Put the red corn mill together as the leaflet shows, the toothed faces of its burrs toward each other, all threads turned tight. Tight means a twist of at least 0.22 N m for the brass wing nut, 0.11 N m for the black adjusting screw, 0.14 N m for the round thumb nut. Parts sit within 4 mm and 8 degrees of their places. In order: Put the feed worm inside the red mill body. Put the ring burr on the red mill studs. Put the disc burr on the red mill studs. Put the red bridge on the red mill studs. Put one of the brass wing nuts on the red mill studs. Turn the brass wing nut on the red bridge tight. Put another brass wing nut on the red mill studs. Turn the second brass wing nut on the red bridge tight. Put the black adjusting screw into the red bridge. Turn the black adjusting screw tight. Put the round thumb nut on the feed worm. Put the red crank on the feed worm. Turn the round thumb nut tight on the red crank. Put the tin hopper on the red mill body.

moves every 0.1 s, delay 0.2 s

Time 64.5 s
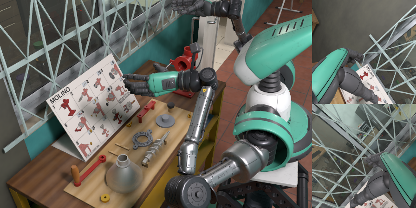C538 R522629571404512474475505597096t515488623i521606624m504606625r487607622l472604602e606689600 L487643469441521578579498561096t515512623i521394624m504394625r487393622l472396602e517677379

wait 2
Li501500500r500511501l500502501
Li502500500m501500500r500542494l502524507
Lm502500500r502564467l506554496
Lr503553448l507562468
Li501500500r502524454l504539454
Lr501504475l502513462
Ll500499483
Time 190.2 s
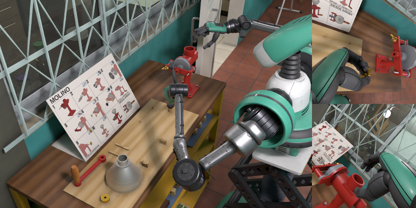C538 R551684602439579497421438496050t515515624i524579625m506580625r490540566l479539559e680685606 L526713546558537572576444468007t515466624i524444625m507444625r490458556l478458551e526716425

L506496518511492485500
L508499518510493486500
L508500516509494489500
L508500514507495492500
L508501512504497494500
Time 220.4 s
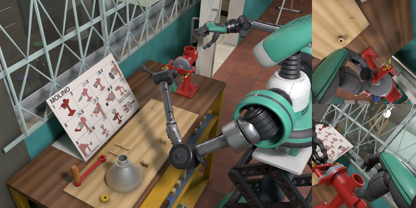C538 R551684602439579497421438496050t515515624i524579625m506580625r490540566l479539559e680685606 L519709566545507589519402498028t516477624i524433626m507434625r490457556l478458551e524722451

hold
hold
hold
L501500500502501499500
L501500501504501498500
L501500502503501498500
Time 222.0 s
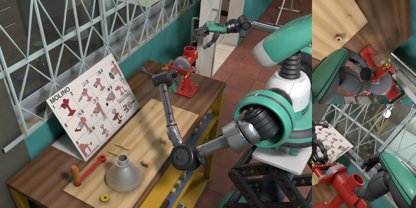C538 R551684602439579497421439496050t515515624i524579625m506580625r490540566l479539559e680685606 L520709567547502588516402494028t516477624i523433626m507434625r490457556l478458551e525723452

L504500506499499500500
L505500507
L504500505
hold
L500499501
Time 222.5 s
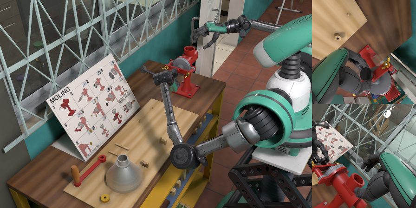C538 R551684602439579497421439496050t515515624i524579625m506580625r490540566l479539559e680685606 L521710570547503588516401495028t516477624i523433626m507434625r490457556l478458551e525723454

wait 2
Lt501485496i499510497m500505498
Lt500495499i500503499m500502499
Lt500501500i500499500m500499500
L500500500t500501500i500499500m500499500
Lt500502500i499499500m500498500
Lt500502500i500498500m500498500
Lt500506500i500493500m500493500r500501501l500501501
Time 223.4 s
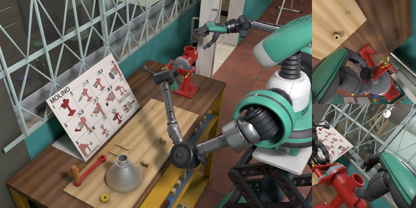C538 R551684602439579497421439496050t515515624i524579625m506580625r490540566l479539559e680685606 L521710570546503588516401495033t516479624i523430626m507431625r490457556l478458551e525723454

Lt500509500i500490500m500490500r500503503l500500503
Lt500506500i500492500r500502506l500501503
Lr500501504l501502506
Lr500500503
Lr500500502l500500503
L500500500r500500502l500500502
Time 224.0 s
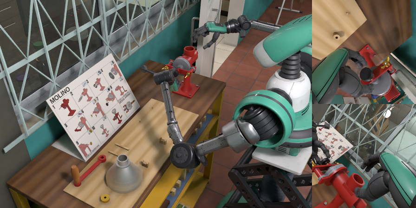C538 R551684602439579497421439496050t515515624i524579625m506580625r490540566l479539559e680685606 L521710570546503588516401495050t515486624i523421626m507421625r490460561l478460556e525723454

L498506501501502500500r500500502
L497512502501504499500r500500502l501501502
L500514500501505499500r500500502
L504512498t500498500r500500502
L505512497500502500500i501500500
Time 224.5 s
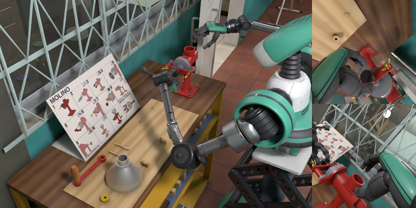C538 R551684602439579497421438496050t515515624i524579625m506580625r490540566l479539559e680685606 L521713570550501586515401493054t516490624i523421626m507421625r490460565l479461559e526724455

L505513497t498491500
L502513499t499487500
L499514501t501484500
L494513503t504483500
L491511504t508484500
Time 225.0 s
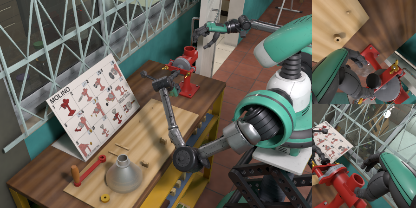C538 R552684601438579497421438496050t515515624i524579625m506580625r490540566l479539559e680685606 L523718569552501585515402491056t508493624i524421626m507421625r490460566l479461560e528727453

L489506505t511488500
L489501506t513495500
L490497506t510502501
L492494506t507507501
L494492504t503509501
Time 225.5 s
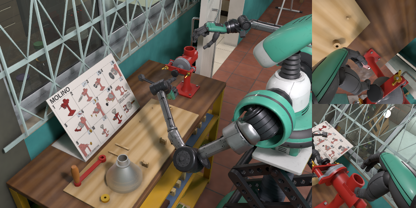C538 R551684602439579497421439496050t515515624i524579625m506580625r490540566l479539559e680685606 L519721571552501585515401492037t516473623i524421626m507421625r490460566l479461560e528726455

L496490503t500510501
L499489501t498511501
L502489500t496511501
L505489498t494509500
L508491496t493507500
